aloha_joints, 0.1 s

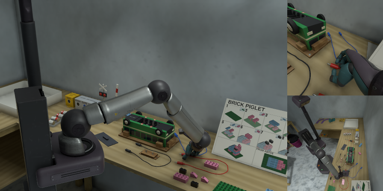R joints 3 75 1 64 61 50 -86, 631 127 -3, -31 31 -90, 70 72 0, 11, tips 17 28 107, 17 65 108, 6 43 74, -10 40 66, -22 39 59. Torso joints 761. Base. Camera -160 -1169 943, 37 85 -37, 92 -40 0
[0.056, 1.316, 0.013, 1.121, 1.072, 0.877, -1.493, 0.12, 0.017, 0.028, 0.107, 0.017, 0.065, 0.108, 0.006, 0.043, 0.074, -0.010, 0.040, 0.066, -0.022, 0.039, 0.059, 0.761, 0.000, 0.000, 0.000]

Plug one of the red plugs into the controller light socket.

[0.055, 1.317, 0.014, 1.122, 1.073, 0.875, -1.494, 0.04, 0.017, 0.033, 0.107, 0.017, 0.060, 0.108, 0.006, 0.043, 0.074, -0.010, 0.040, 0.066, -0.021, 0.039, 0.060, 0.761, 0.000, 0.000, 0.000]
